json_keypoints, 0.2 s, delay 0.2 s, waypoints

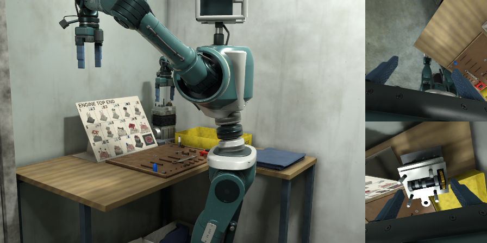R 422 -644 1066, 3 -1 -100, -53 -85 -1, 94. L 430 230 1283, 0 0 -100, 0 -100 0, 110. Base. Camera -189 1443 1330, 23 -96 -18, -97 -24 2
{"right": {"points": [418.7, -643.3, 1185.9, 452.8, -595.6, 1066.5, 391.7, -692.4, 1065.3]}, "left": {"points": [429.7, 230.5, 1402.7, 429.8, 165.5, 1282.7, 429.6, 295.5, 1282.7]}, "base": [0.0, 0.0, 0.000]}

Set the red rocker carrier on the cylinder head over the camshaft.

{"right": {"points": [363.5, -600.8, 1222.4, 394.4, -550.2, 1103.4, 348.1, -654.9, 1101.9]}, "left": {"points": [429.6, 230.7, 1402.8, 429.6, 165.7, 1282.8, 429.5, 295.7, 1282.7]}, "base": [0.1, -0.1, 0.000]}
